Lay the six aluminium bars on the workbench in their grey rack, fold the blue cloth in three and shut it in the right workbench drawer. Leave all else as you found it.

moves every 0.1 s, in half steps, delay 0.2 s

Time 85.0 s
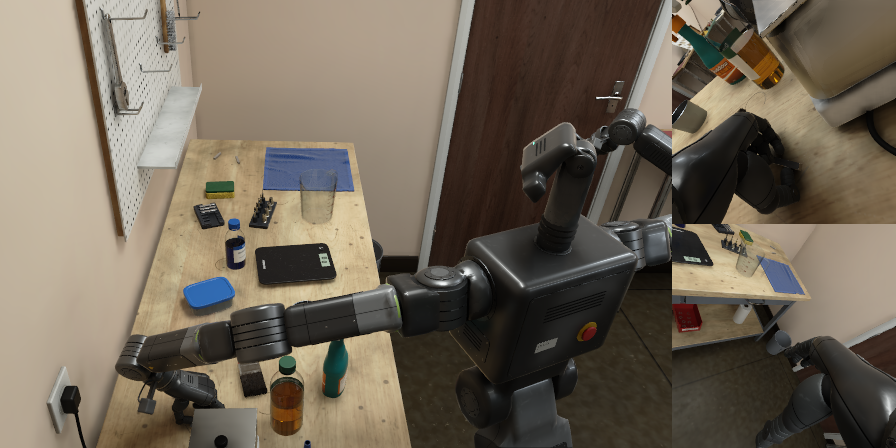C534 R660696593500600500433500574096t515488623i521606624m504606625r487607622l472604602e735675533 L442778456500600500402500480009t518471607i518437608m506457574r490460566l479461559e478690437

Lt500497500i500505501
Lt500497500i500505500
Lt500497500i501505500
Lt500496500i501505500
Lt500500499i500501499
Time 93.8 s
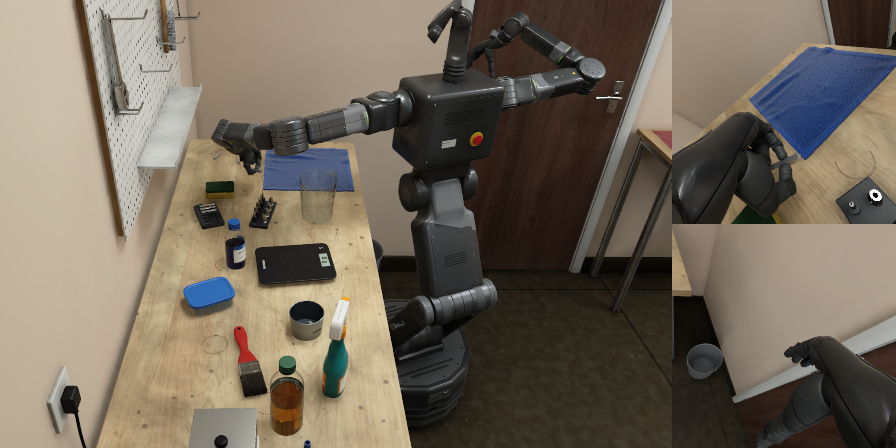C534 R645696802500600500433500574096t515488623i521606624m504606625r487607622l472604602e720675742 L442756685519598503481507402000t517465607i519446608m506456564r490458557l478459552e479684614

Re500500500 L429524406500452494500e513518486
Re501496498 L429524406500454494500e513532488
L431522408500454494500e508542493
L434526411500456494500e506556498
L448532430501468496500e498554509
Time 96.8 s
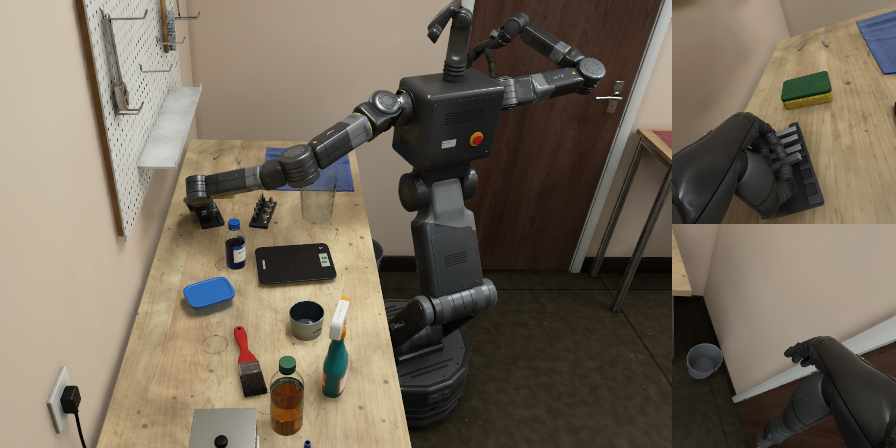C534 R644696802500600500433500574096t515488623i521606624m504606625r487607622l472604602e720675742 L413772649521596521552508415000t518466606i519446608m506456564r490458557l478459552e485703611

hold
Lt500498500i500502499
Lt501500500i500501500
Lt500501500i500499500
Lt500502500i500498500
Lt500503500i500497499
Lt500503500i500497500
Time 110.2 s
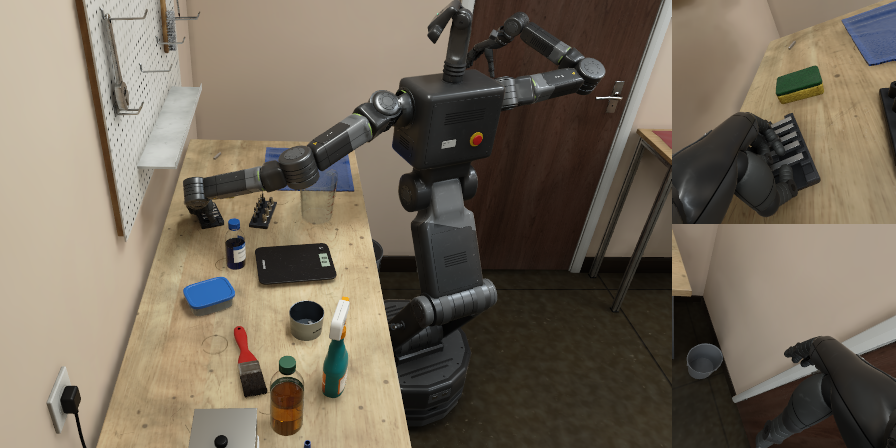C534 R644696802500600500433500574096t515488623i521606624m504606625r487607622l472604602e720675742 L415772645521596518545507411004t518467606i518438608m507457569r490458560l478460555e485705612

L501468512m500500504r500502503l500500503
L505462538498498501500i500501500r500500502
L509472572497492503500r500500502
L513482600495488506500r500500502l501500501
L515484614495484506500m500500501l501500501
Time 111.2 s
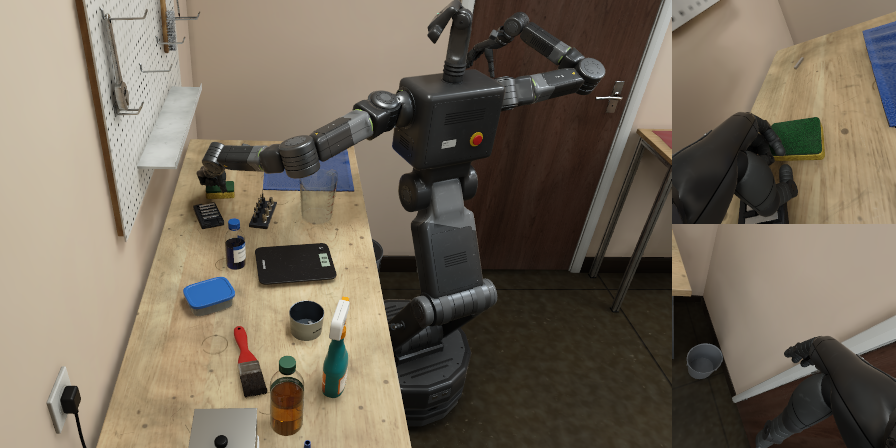C534 R644696802500600500433500574096t515488623i521606624m504606625r487607622l472604602e720675743 L418763677514598514558504419004t518467606i518439608m507457574r490460566l479461559e485695609

L516488618493484506500
L515490608495484506500
L513490592495486506500
L506492561497490503500
L500494529
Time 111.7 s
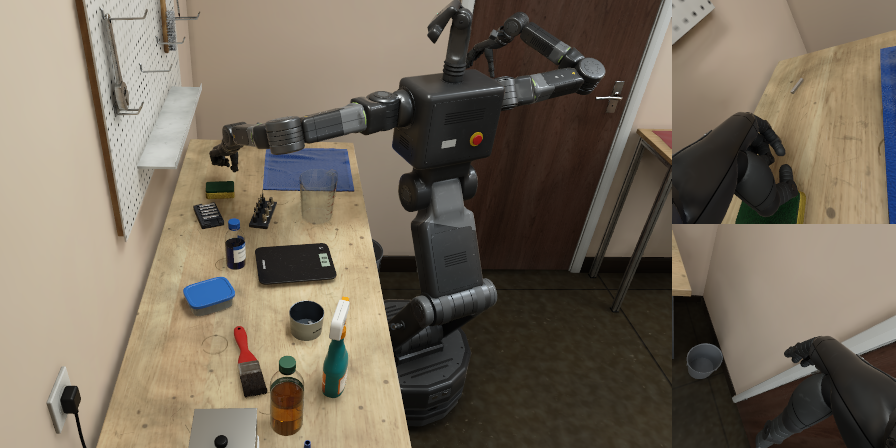C534 R644696802500600500433500574096t515488623i521606624m504606625r487607622l472604602e720675742 L422761705507599510568503427004t518467606i518439608m507457574r490460566l478461560e475685620

L500498508
L500500500500498500500
hold
hold
B502499500
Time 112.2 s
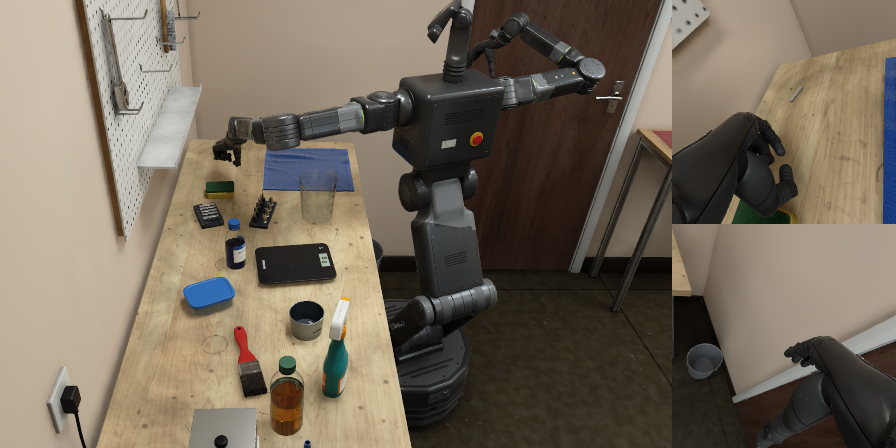C534 R645696802500600500433500574096t515488623i521606624m504606625r487607622l472604602e720675742 L422760711506599509571503429004t518467606i518439608m507457574r490460566l478461560e472685625

B508496500
B518491499
B524488498
B520490498
hold
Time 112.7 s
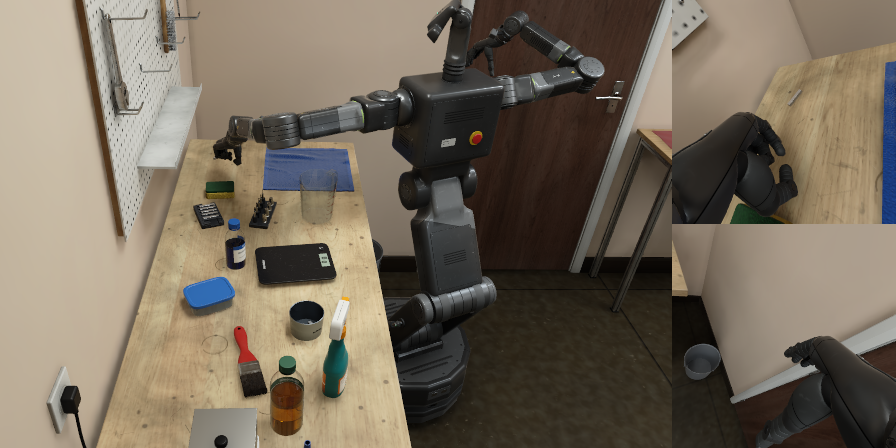C534 R645696809500600501433500574096t515488623i521606624m504606625r487607622l472604602e720676750 L422760718506599510571503429004t518467606i518439608m507457574r490460566l478461560e471685633

hold
hold
hold
hold
hold
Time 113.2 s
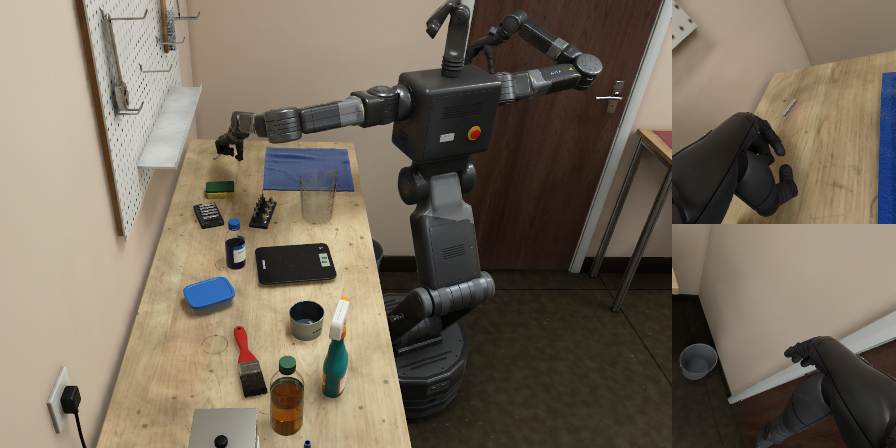C534 R646695810500600501433500574096t515488623i521606624m504606625r487607622l472604602e721675751 L423760720506599510571503429004t518467606i518439608m507457574r490460566l478461560e472685635

hold
hold
hold
hold
hold
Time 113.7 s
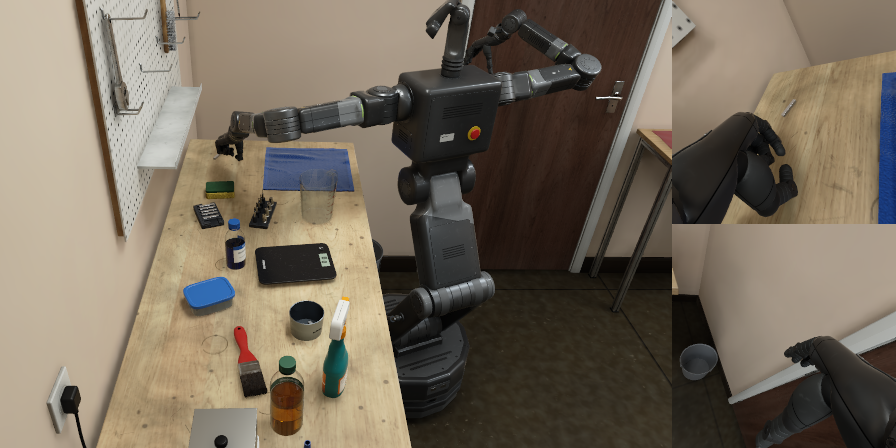C534 R645696812500600500433500574096t515488623i521606624m504606625r487607622l472604602e721675751 L423760722506599509570502429004t518467606i518439608m507457574r490460566l478461560e472685635

L489480514t500504501i500495500
L476466532498498501500t500507501i499493499
L456482555496492501500i499494500
L440512572493486504500t499503500
L431532583491482505500
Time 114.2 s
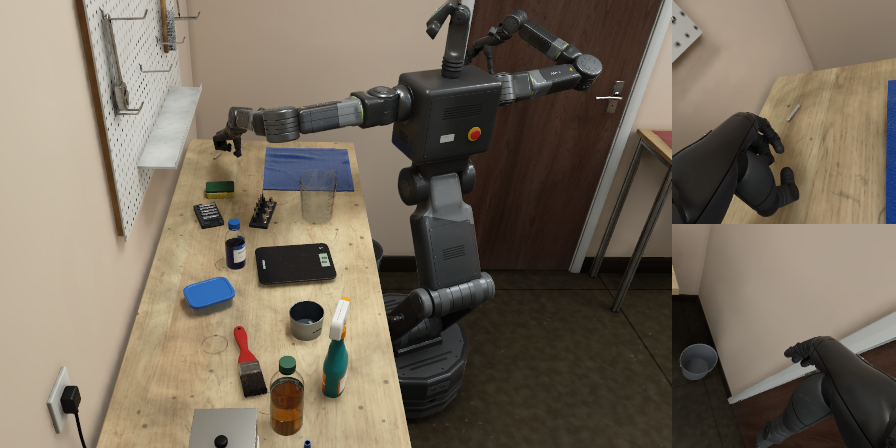C534 R645696812500600500433500574096t515488623i521606624m504606625r487607622l472604602e721675751 L418756726505599509572502431013t518473607i517433607m507457574r490460566l478461560e469685640

L427536585491482505500t500500499
L431534581491482505500
L435532576492484507500
L451534559493488506500e492518607
L466536539497492503500
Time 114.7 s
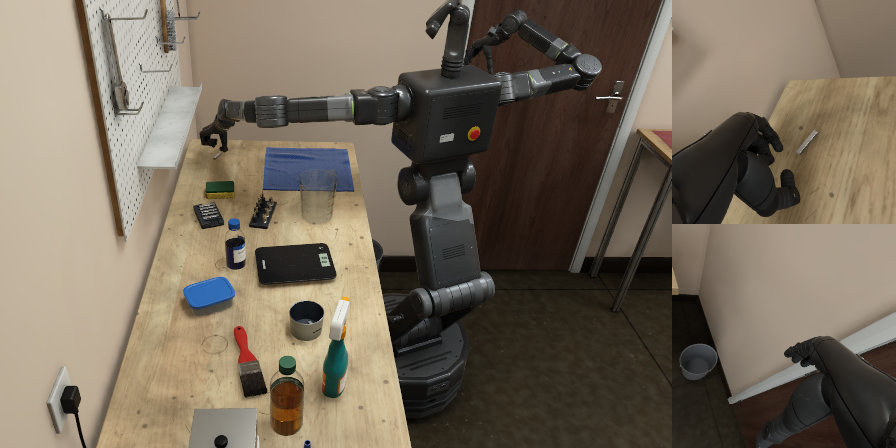C534 R645696812500600500433500574096t515488623i521606624m504606625r487607622l472604602e721675751 L402764744502600502580500441014t517473606i517432608m507457574r490460566l478461560e462688664

L483522520499496502500
hold
L499500498
hold
hold
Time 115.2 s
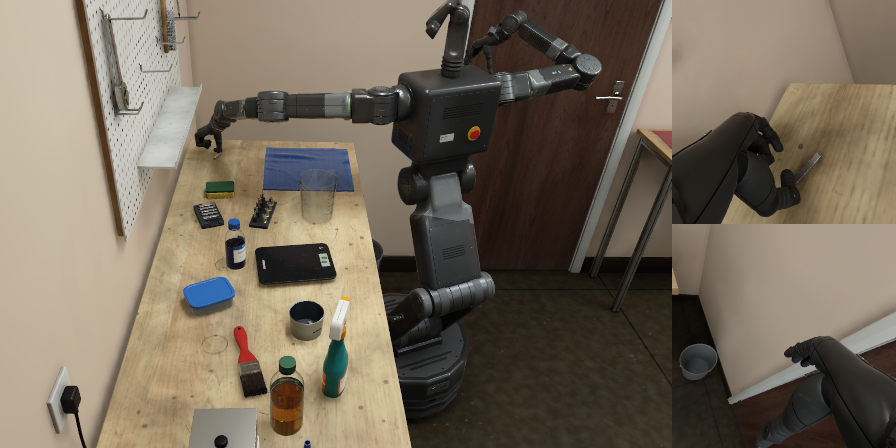C534 R645696812500600500433500574096t515488623i521606624m504606625r487607622l472604602e721675751 L396770751500600500583500444014t517473606i517432608m507457574r490460566l478461560e461691680

hold
hold
L499498498
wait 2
L502498499
hold
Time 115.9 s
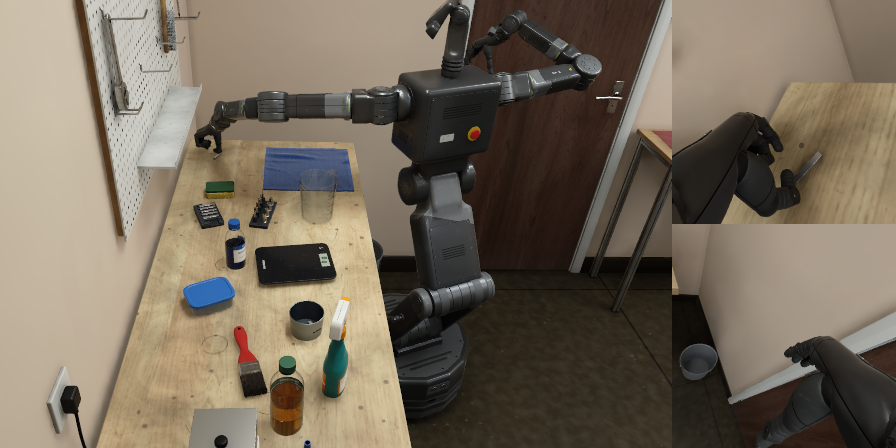C534 R645696812500600500433500574096t515488623i521606624m504606625r487607622l472604602e721675751 L396770751500600500583500444014t517473606i517432608m507457574r490460566l478461560e461691680

hold
L514506506500506500500
L527516513500512500500
L527520513500512500500
L517516507500508500500
L510514505
L507514502
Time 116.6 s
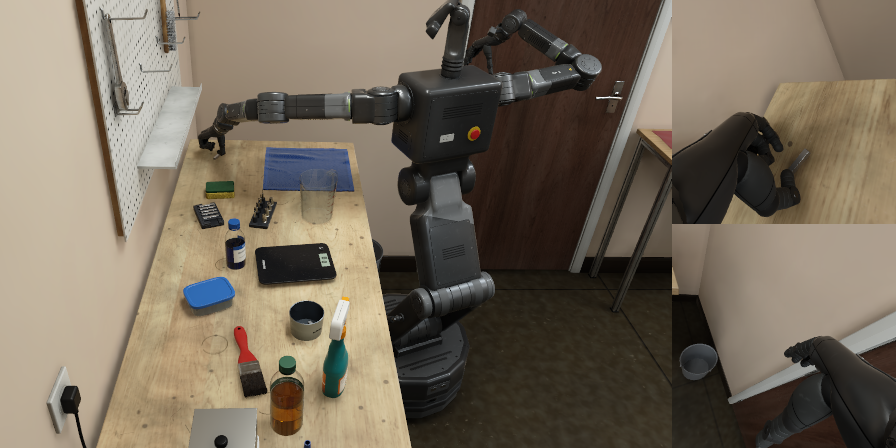C534 R645696812500600500433500574096t515488623i521606624m504606625r487607622l472604602e721675751 L400773752500600500580500440014t517473606i517432608m507457574r490460566l478461560e461692680

L504514501
L502512499
L501508502
hold
L500498500
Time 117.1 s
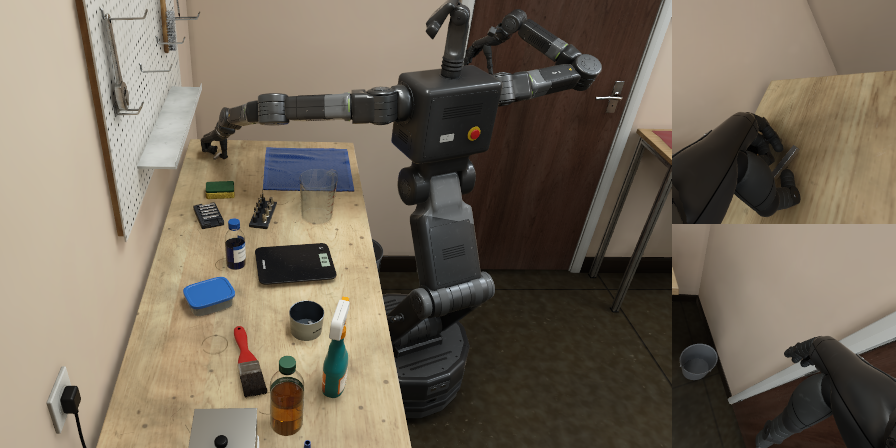C534 R645696812500600500433500574096t515488623i521606624m504606625r487607622l472604602e721675751 L401777753500600500579500438014t517473606i517432608m507457574r490460566l478461560e461694681

hold
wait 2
L500500500t500498500i500503500
L500502500t500495500i501505500
Li501505500
Li501505500
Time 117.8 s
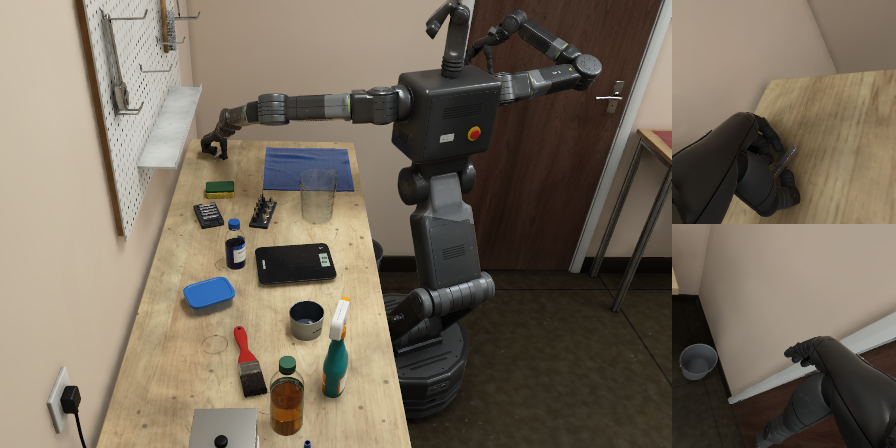C534 R645696812500600500433500574096t515488623i521606624m504606625r487607622l472604602e721675751 L401777753500600500579500438013t517473606i517433608m507457574r490460566l478461560e461694681

Li500505500
Lt500499500i500505500
Lt500498500i500505500
Lt500497500i500505500
Lt500496500i500505500
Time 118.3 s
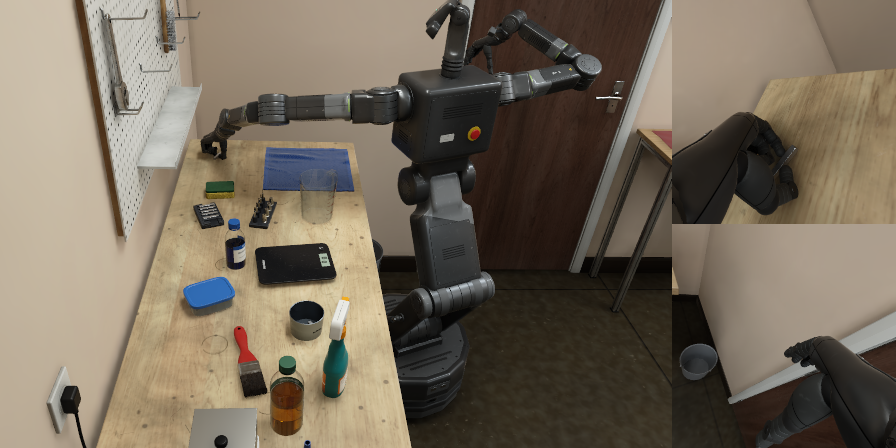C534 R645696812500600500433500574096t515488623i521606624m504606625r487607622l472604602e721675751 L401777753500600500579500438004t517468606i518441608m507457574r490460566l478461560e462694681

Lt500496500i500505500
Lt500500499i500501499
Lt501498498i501503498m500500498r500499498l501500498
Lm500500497r500500497
Lt501496498i501504498m500500497r500500497l501500497
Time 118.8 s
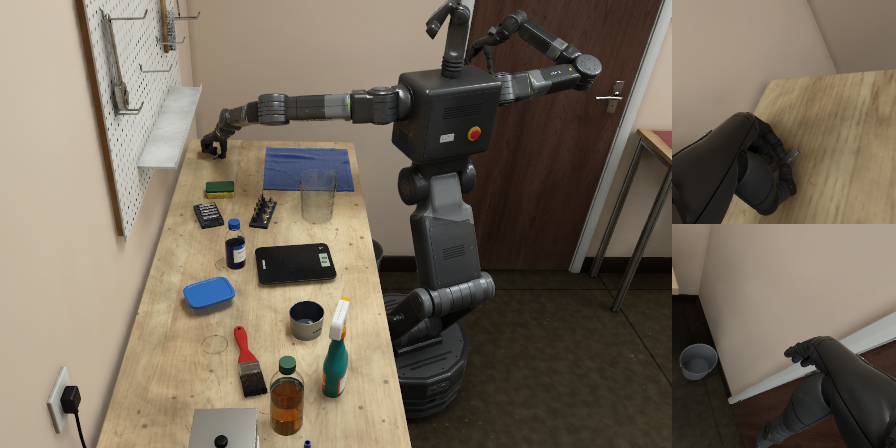C534 R645696812500600500433500574096t515488623i521606624m504606625r487607622l472604602e721675751 L401777753500600500579500438000t517466607i519445609m507457574r490460566l478461560e462694681

Lm500500497r500500497
L500496500m500500497r500500497l500500498
L499484498m500500497r500500497l500500498
L500470494m500500497r500500497l500500498
L497456476
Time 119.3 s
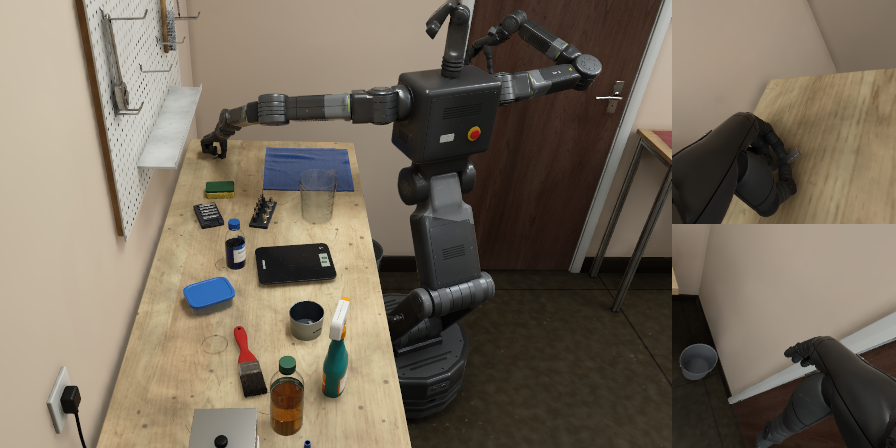C534 R645696812500600500433500574096t515488623i521606624m504606625r487607622l472604602e721675751 L401777753500600500579500438000t518465606i519446608m507457569r490460561l479460556e461694681

L494452452502504499500m500500497r500499498l500499498
L489456422504508499500
L493462400506512498500
L508468389506514498500m500499499r500498499l500499499
L522470385505514496500
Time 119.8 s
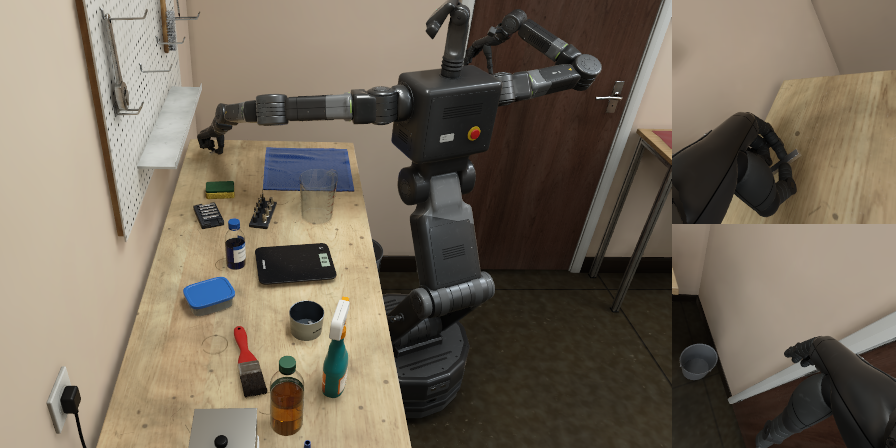C534 R645696812500600500433500574096t515488623i521606624m504606625r487607622l472604602e721675751 L400768744500600501577500437000t518465606i519446608m507457565r490459558l478460553e461690670

L533474388505514496500
L538474390505514496500
Re500498500 L539476388505514496500e549486398
L537478388505516496500e551492405
L533488388505516496500e555502412
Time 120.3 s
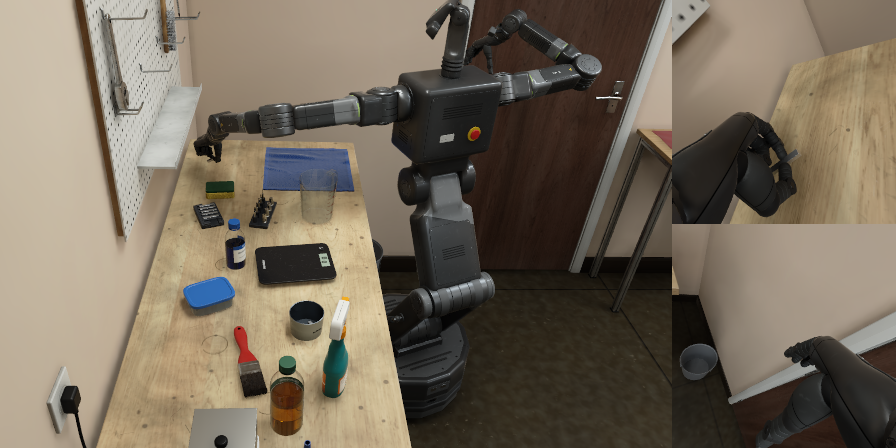C534 R645696812500600500433500574096t515488623i521606624m504606625r487607622l472604602e721675751 L406761713503600506568503427000t518465606i519446608m507456564r490458557l478459552e471684637

Re501506502 L527496388505516494500e555512427
L519506384505514494500
L515512385505514494500
L514516387505516496500
L514516385505516496500
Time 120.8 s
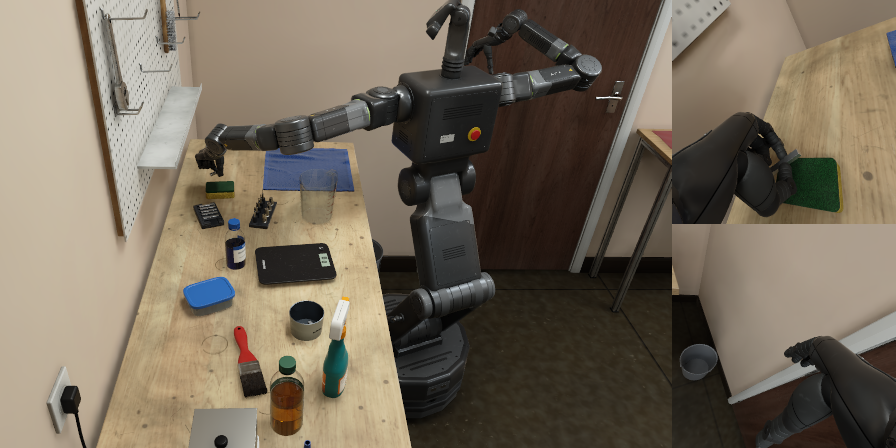C534 R645696811500600500433500574096t515488623i521606624m504606625r487607622l472604602e720676752 L412759687506599510560504420000t518465606i519446608m507456564r490458557l478459552e482686621

L513516383505516496500
L513516383503516495500
L513516390503516495500
L512516400503514497500
L509522426
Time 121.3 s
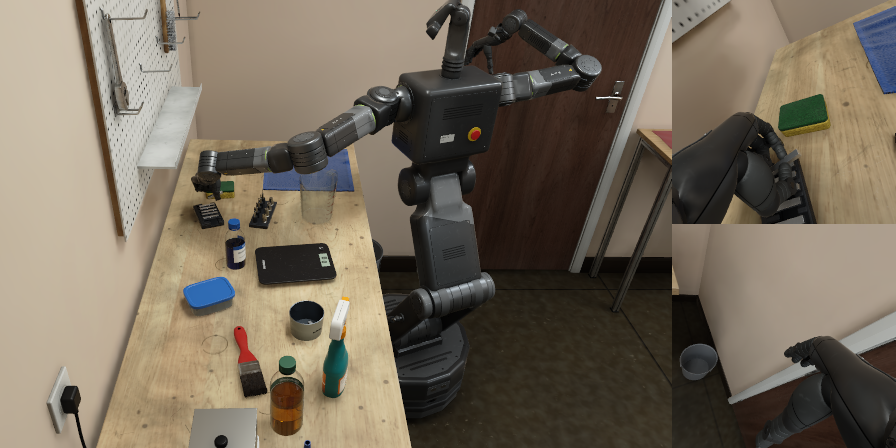C534 R645696811500600500433500574096t515488623i521606624m504606625r487607622l472604602e720676752 L416763658511598514549506413000t518465606i519446608m507456564r490458557l478459552e491695613

L506526450499504498500
L504518478
hold
hold
L499498502
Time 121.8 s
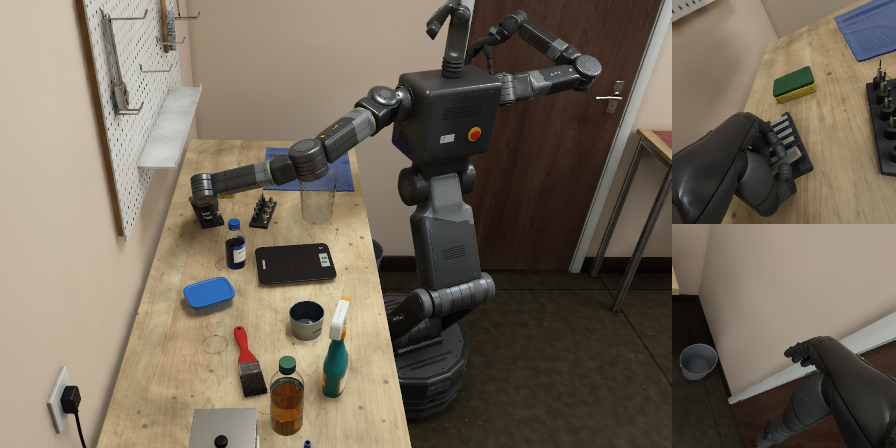C534 R645696811500600500433500574096t515488623i521606624m504606625r487607622l472604602e720676752 L418769640514598515543507410000t518465606i519446608m507456564r490458557l478459552e491700614

hold
L501498502
L499498504500502500500
L495500506499506502500
L492500507499508502500
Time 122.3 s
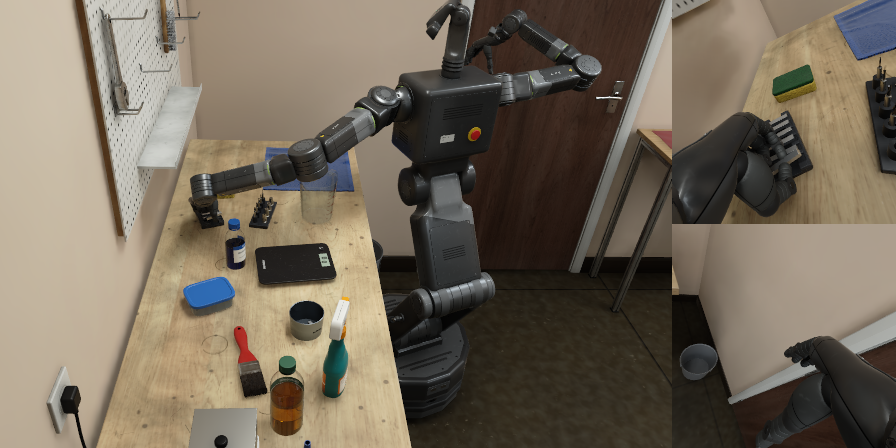C534 R645696812500600500433500574096t515488623i521606624m504606625r487607622l472604602e720676752 L418769640514598514543507410000t518465606i519446608m507456564r490458557l478459552e491700615

L493500506
L495502506500504500500
L499506504
L501508502
L502508501e505518503
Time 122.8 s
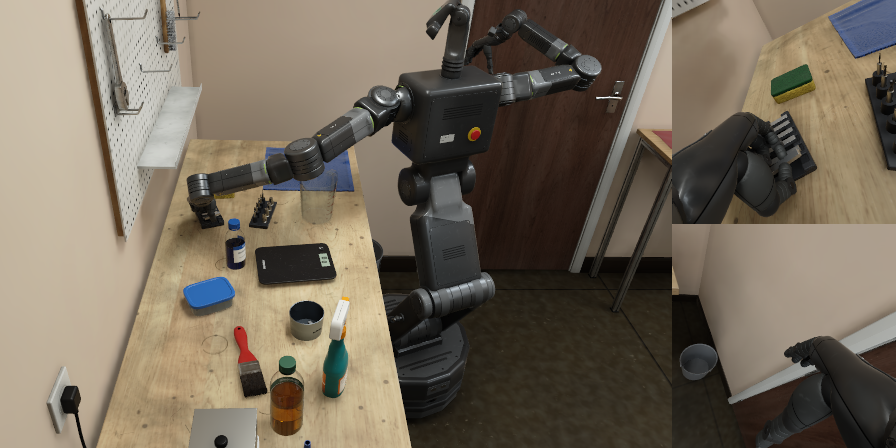C534 R645696812500600500433500574096t515488623i521606624m504606625r487607622l472604602e720676752 L416770641514598513539507408000t518465606i519446608m507456564r490458557l478459552e488701617

L501506502
L501506502
L501506502
hold
hold
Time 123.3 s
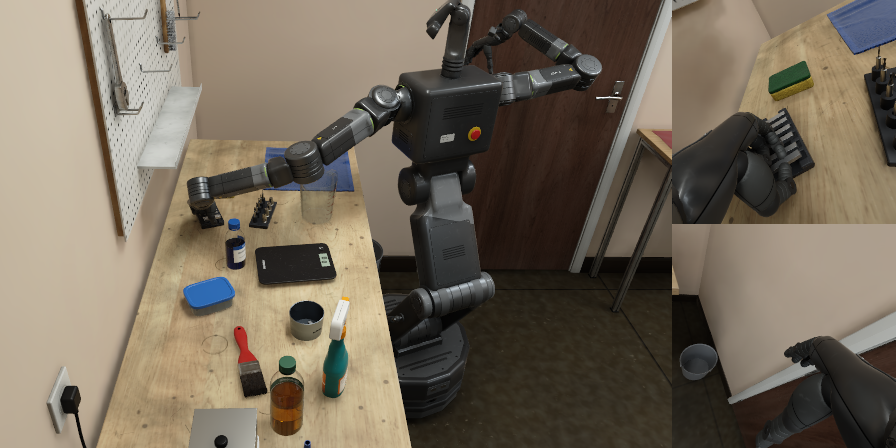C534 R645696812500600500433500574096t515488623i521606624m504606625r487607622l472604602e720675752 L417773641514598513538507408000t518465606i519446608m507456564r490458557l478459552e488704618

hold
hold
hold
L501498504
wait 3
Lt500498500i500502499
Lt500501500i500501500
Li500499500
Lt500502500i500498500
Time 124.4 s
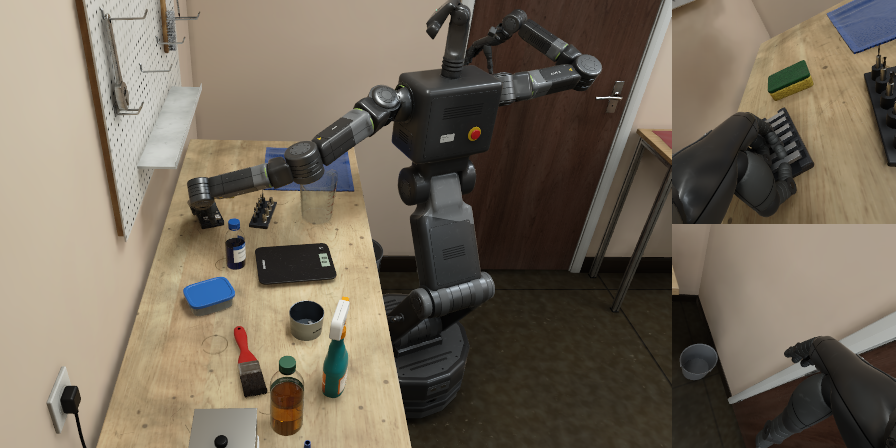C534 R645696812500600500433500574096t515488623i521606624m504606625r487607622l472604602e720676752 L417773641514598513538507408000t518465606i519446608m507456564r490458557l478459552e488704618

Lt500502500i500497500
Lt500503500i500497500
Lt500501500
Lt500499500i500498500
L499496504
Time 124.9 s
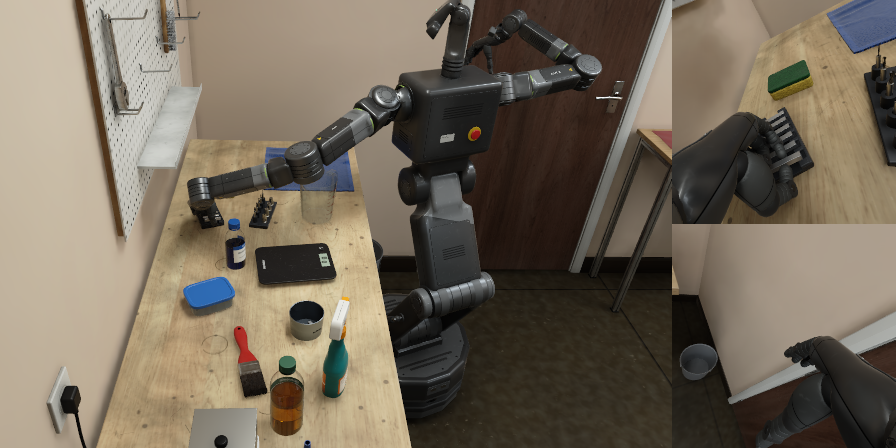C534 R645696812500600500433500574096t515488623i521606624m504606625r487607622l472604602e720676752 L417773641514598513538507408004t517469606i519442608m507456564r490458557l478459552e488704618

L499494504
L501492502
L501490502i499498500m500501503r500500502l500501502
L501478502m500500506l500501504
L501460504m500500506r500502506
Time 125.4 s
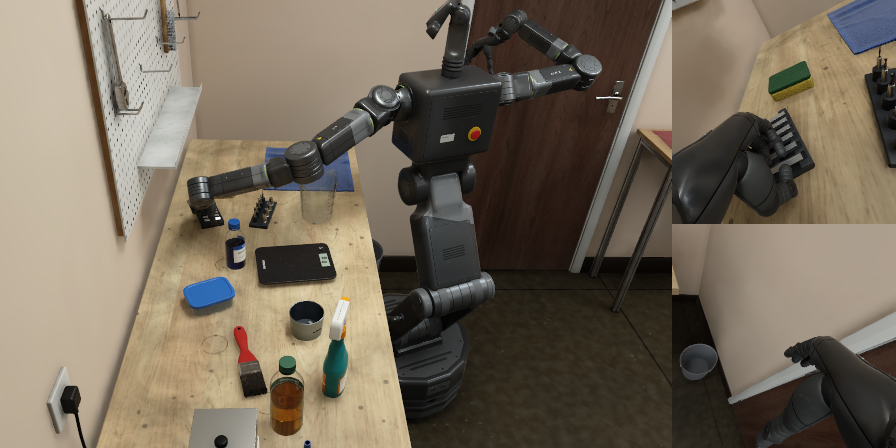C534 R645696812500600500433500574096t515488623i521606624m504606625r487607622l472604602e720676752 L417772641514598513538507408004t517467606i519441608m507456564r490458557l478459552e488704618

L509442516498498501500m500500506l500500503
L518428538r500501504
L532434565499498502500r500500502l500500502
L542458592499498502500m499500502r500500502
L551484606499498502500l501501502
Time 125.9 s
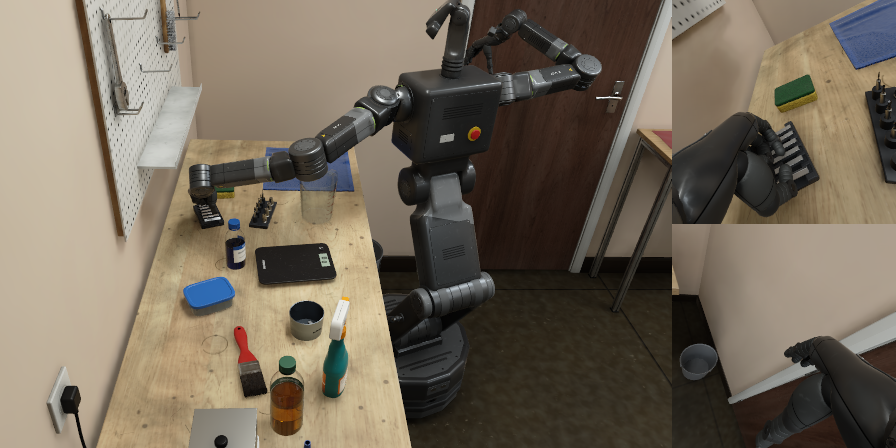C534 R645696811500600500433500574096t515488623i521606624m504606625r487607622l472604602e720676752 L418762644513598512539506408004t517467606i518439608m507457573r490460564l478460557e492698613

L553496614498498501500l501501502
L554498615499498502500t500500501r500500501l501501501
L553498614499498502500
L552498612
L552498612498498501500
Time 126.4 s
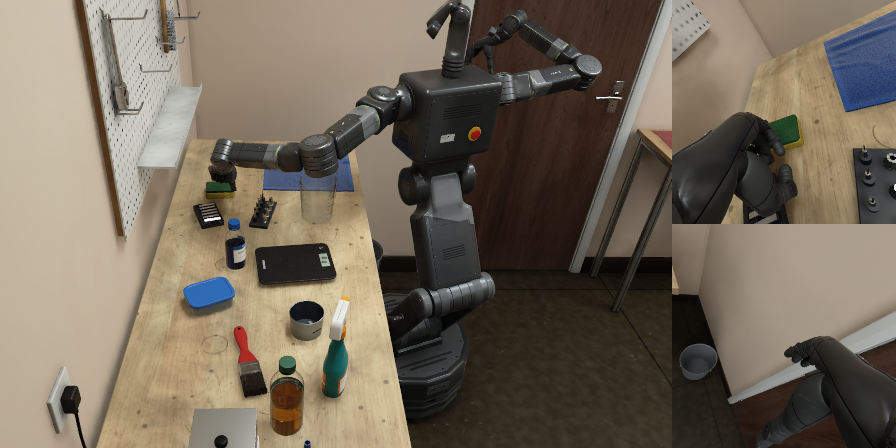C534 R645696812500600500433500574096t515488623i521606624m504606625r487607622l472604602e720676752 L430757669511599511541505409004t517467606i518439608m506457574r490460566l479461559e498692608

L550498612
L551498614499496502500
L551500614
L553500614499498502500
L552498612498498501500
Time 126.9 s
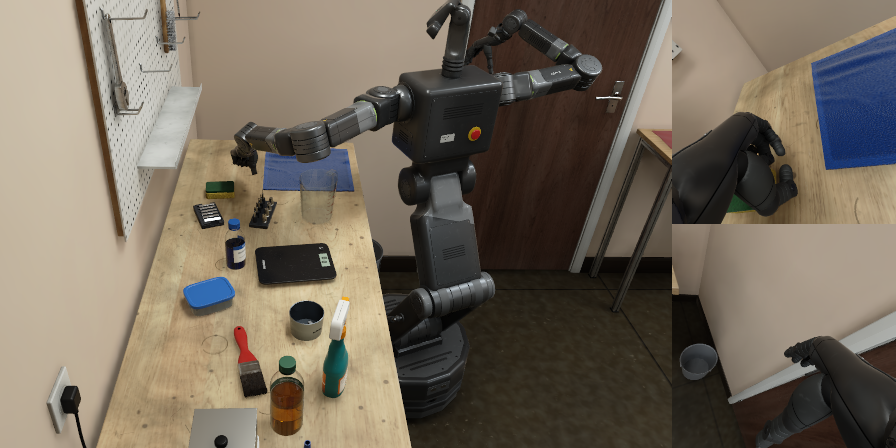C534 R645696812500600500433500574096t515488623i521606624m504606625r487607622l472604602e720675752 L444756700509599509543504410004t517467607i518439608m506457574r490460566l479461559e488682615

L552498612498496501500
L550498612499496502500
L550498612
L550498610499496502500
L550498612
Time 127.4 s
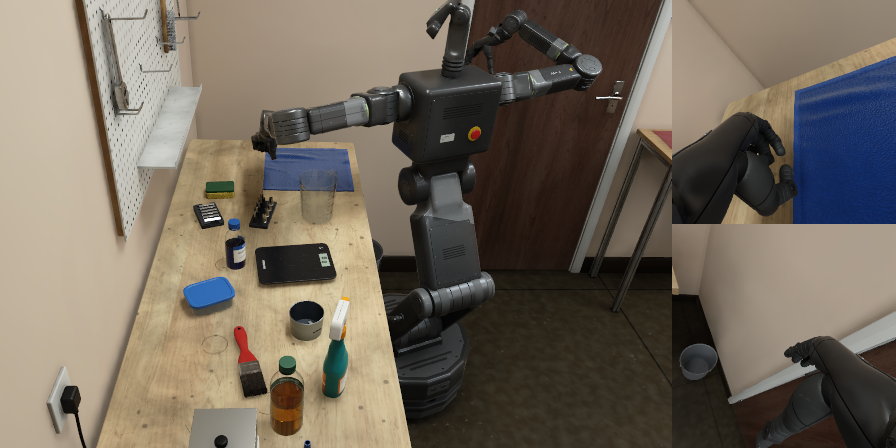C534 R645696812500600500433500574096t515488623i521606624m504606625r487607622l472604602e721675751 L456757725508599508544503410004t517467607i518439608m506457574r490460566l479461559e476681628

L550498612499496502500
L550500612
L554500611499498502500e466514623
L559500606497498503500
L565498604497498503500
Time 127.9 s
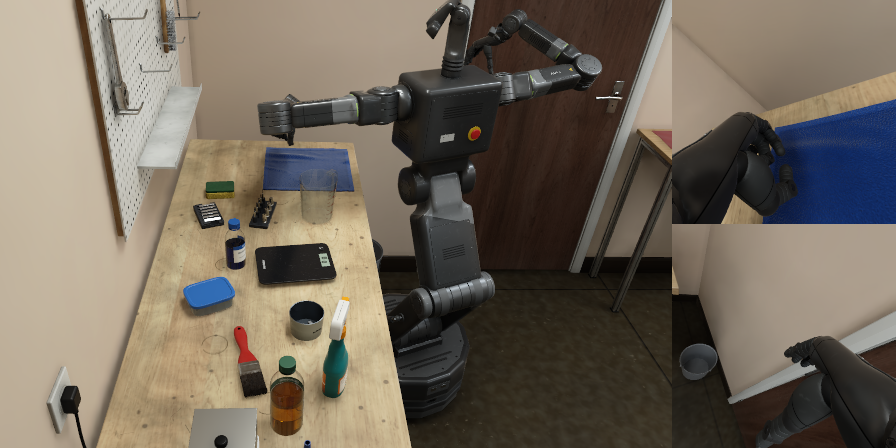C534 R645696812500600500433500574096t515488623i521606624m504606625r487607622l472604602e721675751 L470756755506600507546503411004t517467607i518439608m506457574r490460566l479461559e463687659

L571498598498496501500
L577498596498496501500
L578500593499498502500e518512628
L578500593499498502500e525506624
L576498592499498502500e533506617
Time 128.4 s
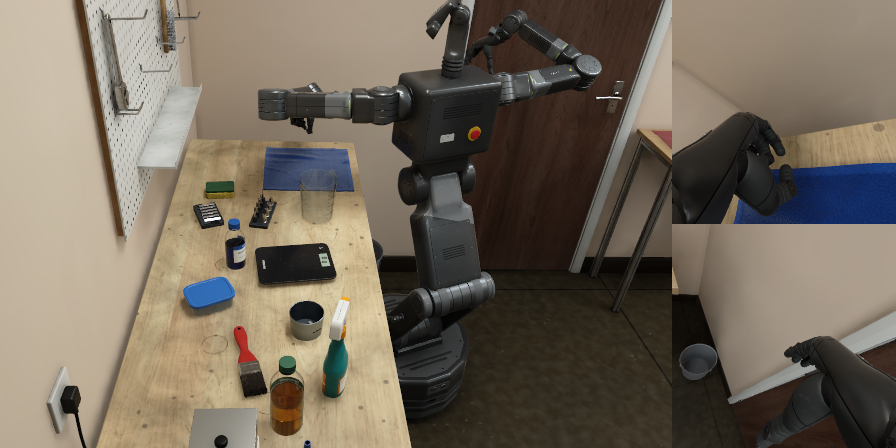C534 R645696812500600500433500574096t515488623i521606624m504606625r487607622l472604602e720676752 L485756778504600504548502412004t517467607i518439608m506457574r490460566l479461559e461690684

L578498593e543508616
L578498593499498502500e553508614
L575498590e562506609
L578498592499498502500
L578498592
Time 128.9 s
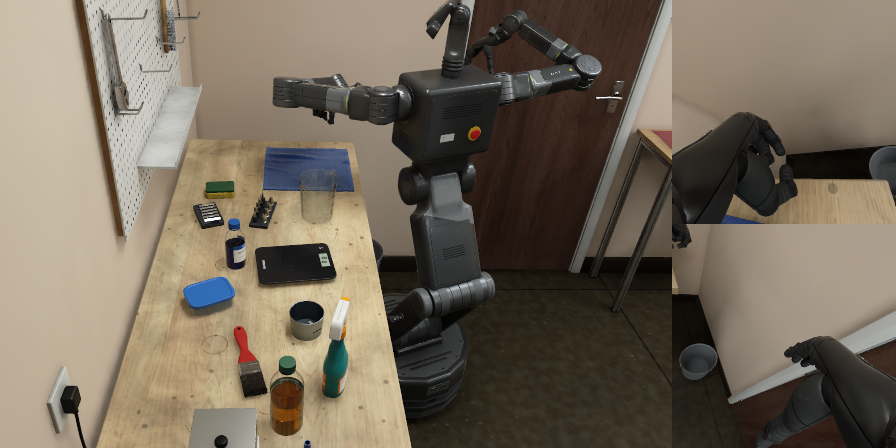C534 R646696812500600500433500574096t515488623i521606624m504606625r487607622l472604602e720676752 L507757804502600502549501413004t517467607i518439608m506457574r490460566l479461559e474692720

L577498590499498502500
L575498590e592506585
L575498588498496501500e601504578
L565506577e597508565
L548520555
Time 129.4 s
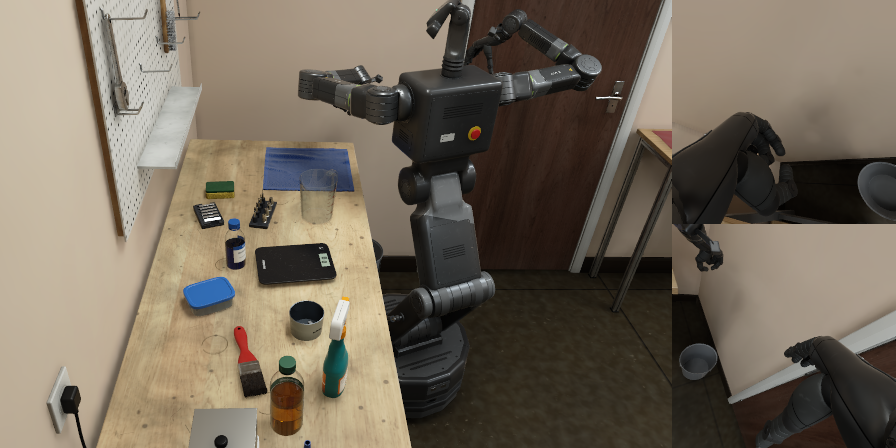C534 R646696812500600500433500574096t515488623i521606624m504606625r487607622l472604602e720676752 L524757825501600500551500414004t517467607i518439608m506457574r490460566l479461559e491694739

L526522530502500501500
L507514510
hold
hold
hold
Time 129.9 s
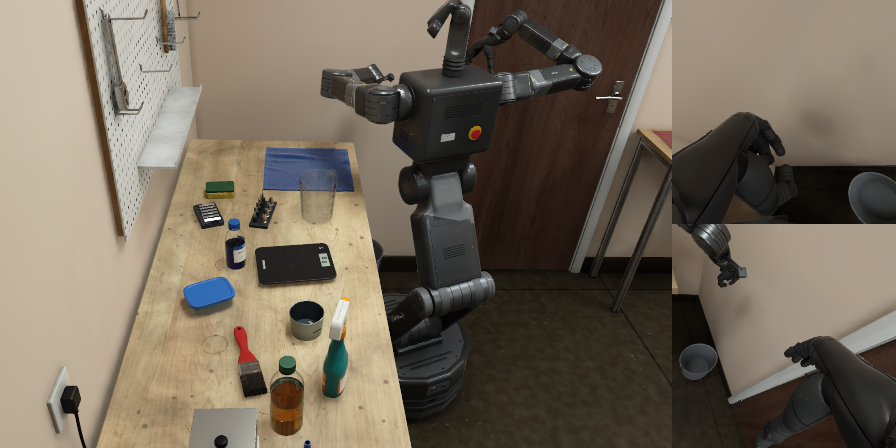C534 R646696812500600500433500574096t515488623i521606624m504606625r487607622l472604602e720675752 L535761838500600500552500414004t517467607i518439608m506457574r490460566l479461559e507697749

hold
hold
L499496496
L498496492
hold
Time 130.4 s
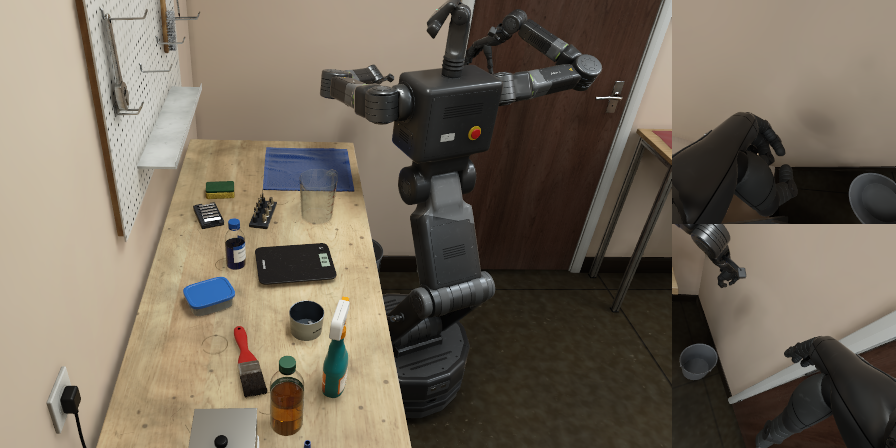C534 R646696812500600500433500574096t515488623i521606624m504606625r487607622l472604602e720675752 L535761838500600500552500414004t517467607i518439608m506457574r490460566l479461559e507697749

L499498496
hold
hold
L489474484
L473454466
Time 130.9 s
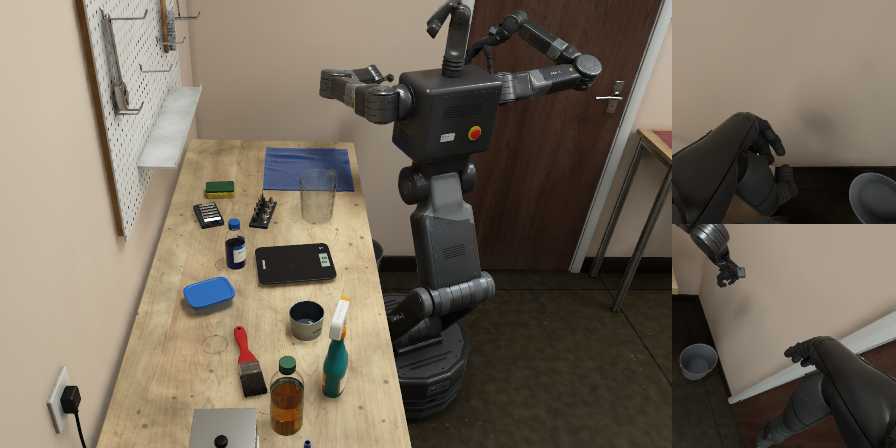C534 R645696812500600500433500574096t515488623i521606624m504606625r487607622l472604602e720675752 L535761837500600500552500414004t517467607i518439608m506457574r490460566l479461559e507697749

L449458440500500500500
L434482420e414482444
L424498408498502499500e408484430
L424500406
L424500406498502499500
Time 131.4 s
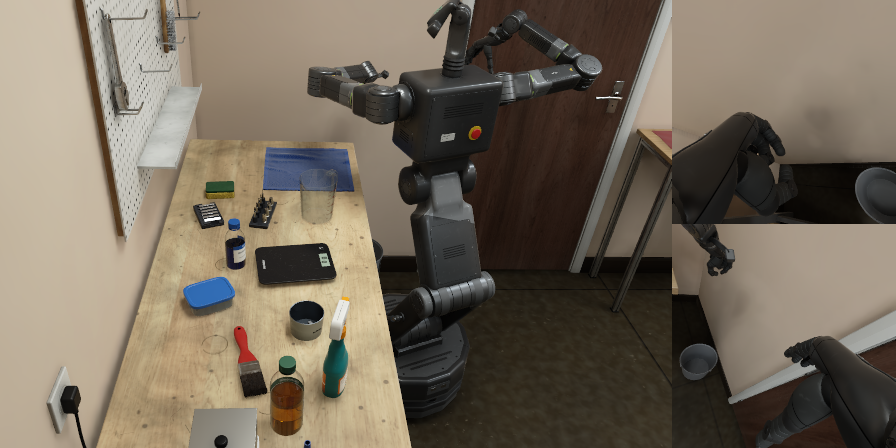C534 R645696812500600500433500574096t515488623i521606624m504606625r487607622l472604602e720675752 L525754825500600500552500414004t517467607i518439608m506457574r490460566l479461559e489692737

L424500406498502499500
L424500406e432488406
L424500408498502499500
L424498408
L422500407496502499500
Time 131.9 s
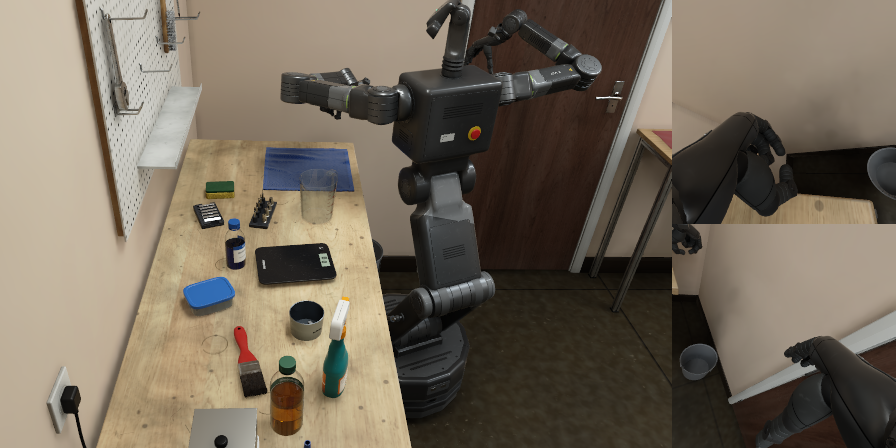C534 R646696812500600500433500574096t515488623i521606624m504606625r487607622l472604602e720676752 L506755802501600499550499413004t517467607i518439608m506457574r490460566l479461559e471690715

L424502406
L424502406498502499500e470490386
L424500406e478484384
L424498408498502499500
L428500405498502499500
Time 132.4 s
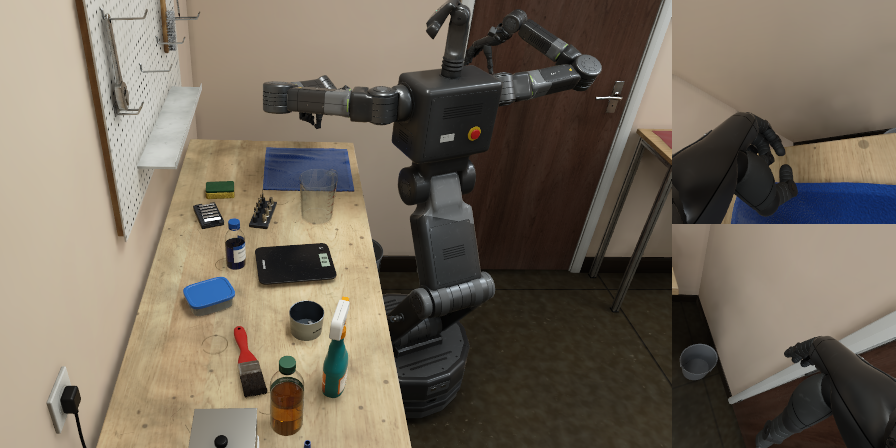C534 R645696812500600500433500574096t515488623i521606624m504606625r487607622l472604602e721675751 L487755779501600497549497413004t517467607i518439608m506457574r490460566l479461559e461688686

L433500403
L440500397498502499500
L443500394
L447500395
L449500394498502499500
